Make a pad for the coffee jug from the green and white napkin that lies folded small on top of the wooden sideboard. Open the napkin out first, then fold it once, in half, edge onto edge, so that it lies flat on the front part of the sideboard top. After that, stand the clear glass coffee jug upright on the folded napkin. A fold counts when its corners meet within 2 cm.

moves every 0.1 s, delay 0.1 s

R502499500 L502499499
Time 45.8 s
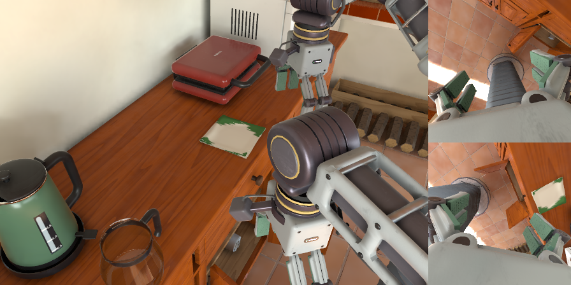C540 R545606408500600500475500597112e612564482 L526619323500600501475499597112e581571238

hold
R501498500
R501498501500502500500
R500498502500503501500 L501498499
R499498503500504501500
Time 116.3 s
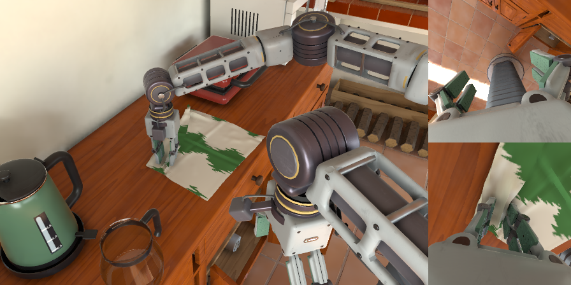C540 R466675446500600500598500482026e564594462 L526619323500600501475499597112e581571238

R497499500500500500490
R498499500500500500491
R500498499500500501492
hold
R502498500501500500497
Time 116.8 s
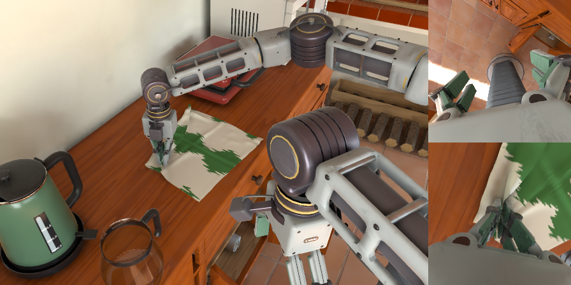C540 R464676446499600500598501482005e563594461 L526619323500600501475499597112e581571238

hold
hold
hold
hold
R499494500
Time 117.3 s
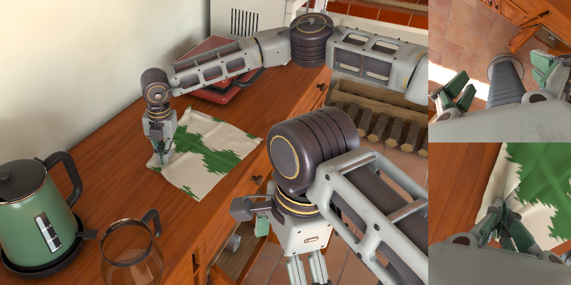C540 R464675446500600500598500482002e562594460 L526619323500600501475499597112e581571238

R497490500
R495486500
R494484500
R496488500
R500494499
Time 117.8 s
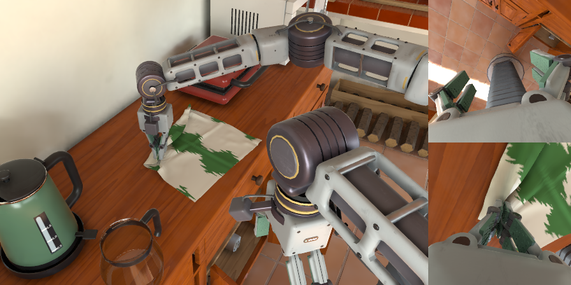C540 R461670447500600500598500482002e561593459 L526619323500600501475499597112e581571238

hold
hold
hold
R492489502501505504500
R483480506502511508500
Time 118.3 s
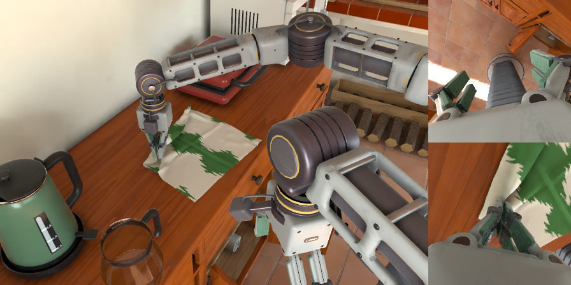C540 R459668448496600501597504477002e561592459 L526619323500600501475499597112e581571238

R477481508503514509500
R476489508503515510500
R475499508504515511500
R476507508504515511500
R477513508504515510500
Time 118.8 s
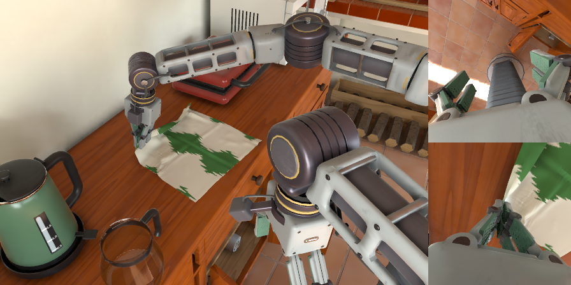C540 R445667453481598510585522452002e557592454 L526619323500600501475499597112e581571238

R480517507503513510500
R485515505503510508500
R492512504502506505500
R497505501501503502500
Re495501492
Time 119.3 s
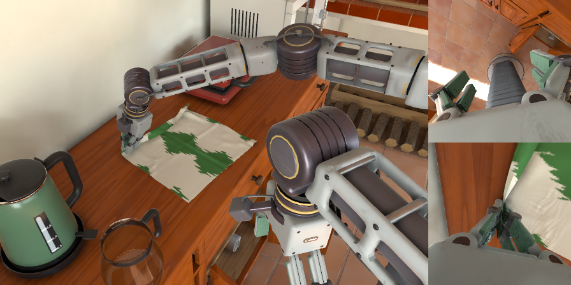C540 R439674455474595517576531443002e553596449 L526619323500600501475499597112e581571238

hold
hold
hold
hold
R503498499
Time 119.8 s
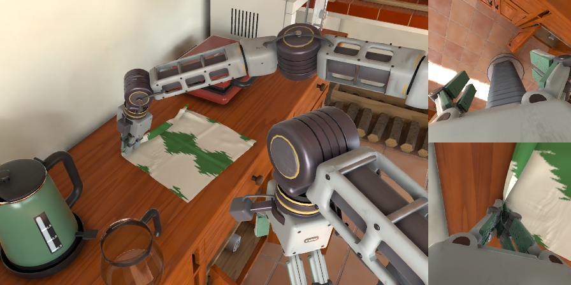C540 R439674455474595517576531443002e553596448 L526619323500600501475499597112e581571238

hold
hold
hold
R502494500500500501525
R502491499500500501529
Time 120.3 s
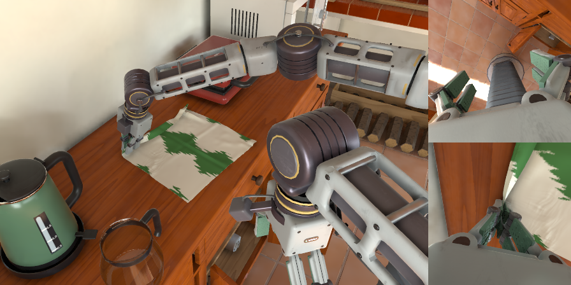C540 R439673455474595517576531443006e553595449 L526619323500600501475499597112e581571238

R503492499501500501500
R503495498501500502500
R499497501502500503500
R494497505502500504500
R490497508503500505500
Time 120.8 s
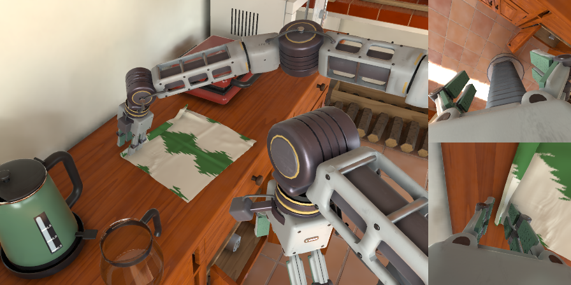C540 R438672456470593519574535444031e554595450 L526619323500600501475499597112e581571238

R489497509504500505500
R488496509503500505500
R489494509502500504500
R494485505501500501500
R501478501499500498500
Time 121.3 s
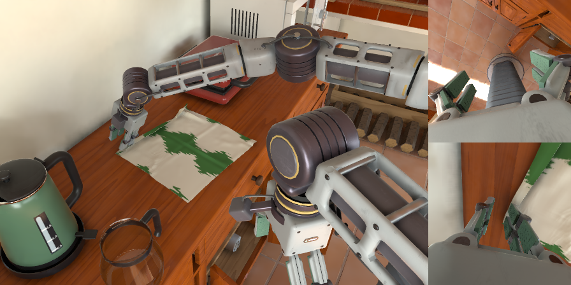C540 R431670461464591523572542445031e552596446 L526619323500600501475499597112e581571238

R511480501497500496500
R521487503496500494497
R531490505495500491500
R538490505493500489500
R543489505492500487500e513492517 Le498502503
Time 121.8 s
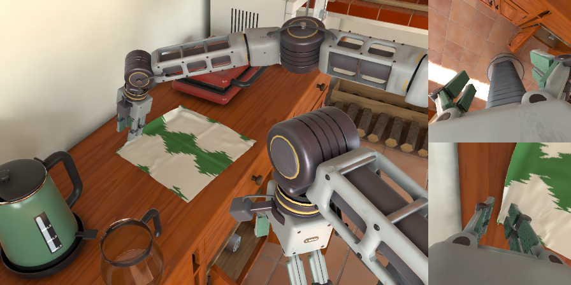C540 R445662463478597514577526442031e557592454 L526619323500600501475499597112e581571238

R546488505492500486500
R543488505492500487492
R537490504493500488493
R529492503494501490500
R521493502496501493500
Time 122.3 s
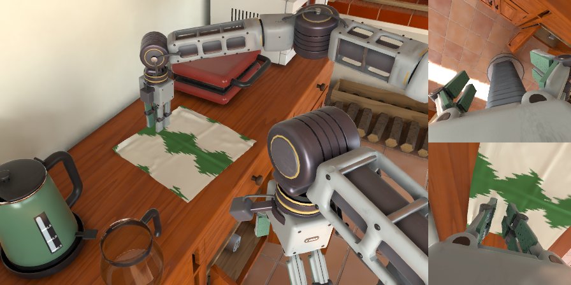C540 R463658465497600501580503440022e566589464 L526619323500600501475499597112e581571238

R512495500498500496500
R506497500
hold
hold
R509501494500500500508
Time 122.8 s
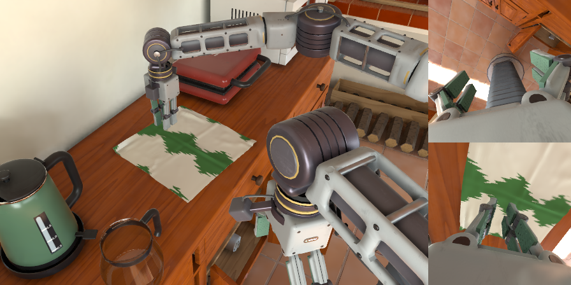C540 R465658465500600500580500440022e567589464 L526619323500600501475499597112e581571238

R517503489500500500522
R525505486
R530506483500500500522
R534508480
R537510477500500500520
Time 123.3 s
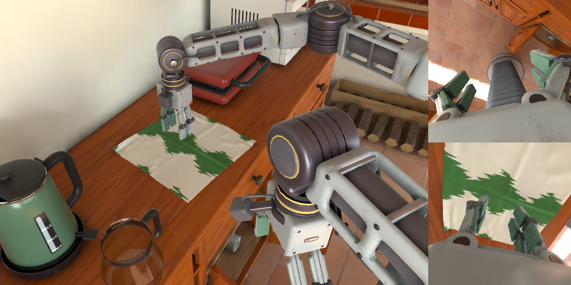C540 R478661457499600501580501440060e578591473 L526619323500600501475499597112e581571238

R536514477
R533517480499500499510
R526520484499500499500
R519521489
R511518494
